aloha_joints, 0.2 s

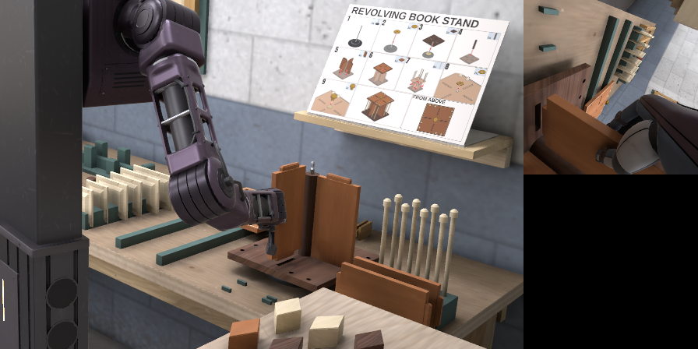R joints -19 42 -18 109 103 -23 -161, 379 -144 153, 92 17 -36, -22 97 -11, 6, tips 12 29 104, 18 47 105, 3 47 105, -11 46 102, -24 45 92. Torso joints 791. Base. Camera -686 -1316 696, 63 73 -27, 77 -64 6
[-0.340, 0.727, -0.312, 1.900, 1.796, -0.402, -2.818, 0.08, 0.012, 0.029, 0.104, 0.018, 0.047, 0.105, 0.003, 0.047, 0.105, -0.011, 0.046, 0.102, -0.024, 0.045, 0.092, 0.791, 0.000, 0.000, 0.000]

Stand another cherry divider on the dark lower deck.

[-0.295, 0.738, -0.342, 1.871, 1.769, -0.424, -2.797, 0.00, 0.010, 0.056, 0.091, 0.016, 0.031, 0.098, 0.004, 0.040, 0.102, -0.010, 0.044, 0.101, -0.023, 0.043, 0.092, 0.791, 0.000, 0.000, 0.000]
